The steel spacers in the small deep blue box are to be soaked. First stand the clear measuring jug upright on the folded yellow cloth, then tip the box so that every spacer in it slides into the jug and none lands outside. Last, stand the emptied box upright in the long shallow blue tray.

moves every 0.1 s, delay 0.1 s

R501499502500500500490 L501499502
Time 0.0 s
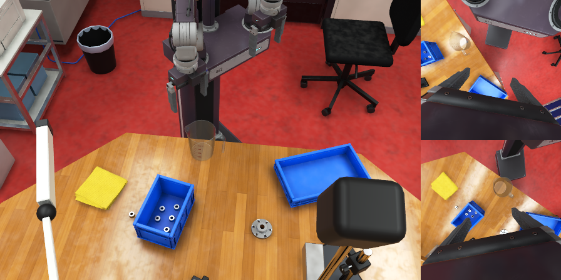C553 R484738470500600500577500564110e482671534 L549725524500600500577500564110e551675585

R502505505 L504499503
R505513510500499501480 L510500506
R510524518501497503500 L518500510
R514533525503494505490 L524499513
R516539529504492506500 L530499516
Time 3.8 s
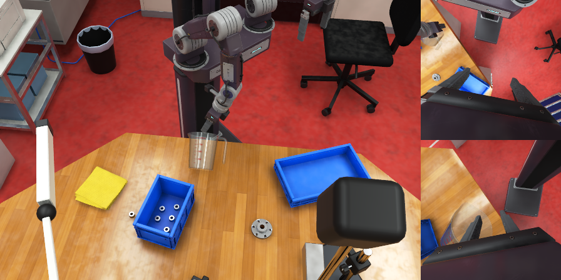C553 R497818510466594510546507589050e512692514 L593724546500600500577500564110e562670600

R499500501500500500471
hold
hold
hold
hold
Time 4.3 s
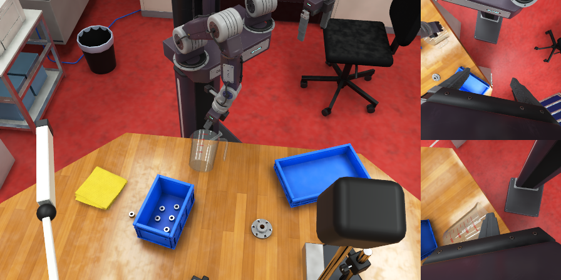C553 R497819510466594510546507589000e513693513 L593725546500600500577500564110e563670600

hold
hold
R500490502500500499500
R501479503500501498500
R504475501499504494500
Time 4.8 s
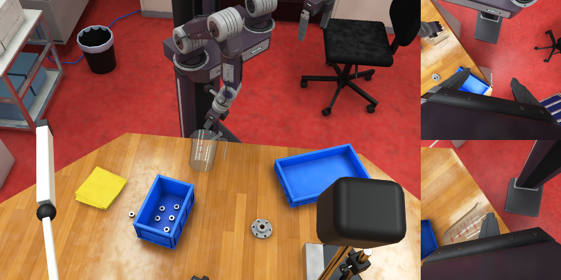C553 R497818510467594510546507589000e512691514 L593725546500600500577500564110e563670600

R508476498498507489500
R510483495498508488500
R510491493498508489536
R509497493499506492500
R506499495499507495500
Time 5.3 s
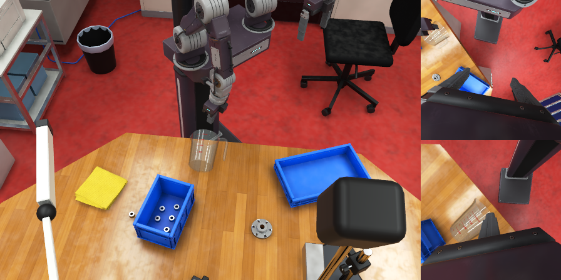C553 R501808508485598510556501583010e501681521 L593724546500600500577500564110e563670600

R503500497497524500500
R501499500495544503500
R500499501494553505500
R499499501494554506500
R500500501495554505500
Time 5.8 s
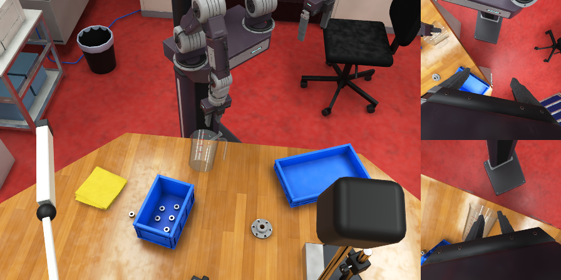C553 R503807507490599510591505540036e499681521 L593724546500600500577500564110e563670600

R500500501495555505500
R500499501494555505500
R500499501494555506500
R500499501494555506500
R499500501494555505500
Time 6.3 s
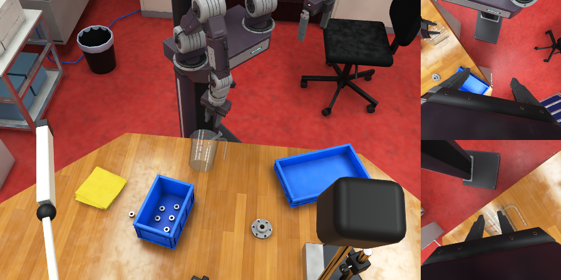C553 R503807507490599510581514443036e500681521 L593724546500600500577500564110e563670600

R499500501494554505500
R500499500495551504500
R503499498497534500500
R505500496498516496500
R508500493498507493500
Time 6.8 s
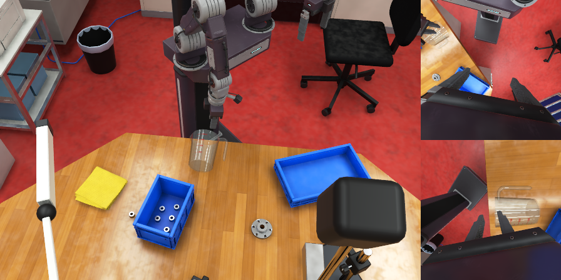C553 R504808506492599510505510401036e499681521 L593724546500600500577500564110e563670600

R510501490498506490500
R511502489498506489500
R510503490498506490500
R510504492499505492500
R508506492499505493500
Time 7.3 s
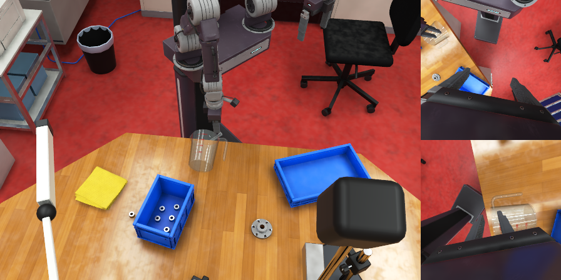C553 R509809501510599507493508401036e495682517 L593724546500600500577500564110e563670600

R507509493498504494500
R505511495498503495500
R503512497499502497500
R501511498
R501506500
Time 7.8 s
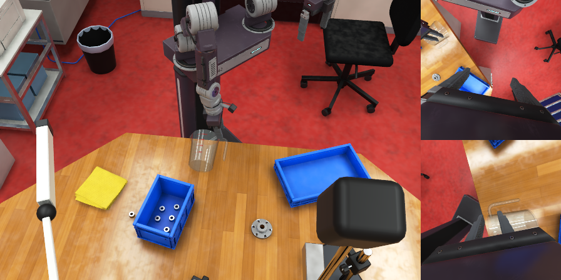C553 R512815498519598505488507401036e495687510 L593724546500600500577500564110e562670600

R500501501
hold
hold
R502505503
R503512505
